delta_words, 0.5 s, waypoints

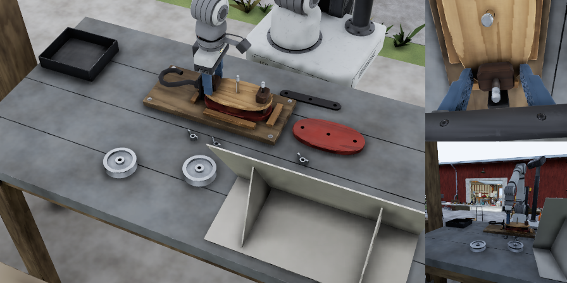R -36 1031 1159, 0 100 0, -39 0 -92, 56. Base. Camera 1932, -3 73 68, 100 4 0

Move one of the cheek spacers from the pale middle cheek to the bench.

R right 0 tipaway 0 close 29 B500500500
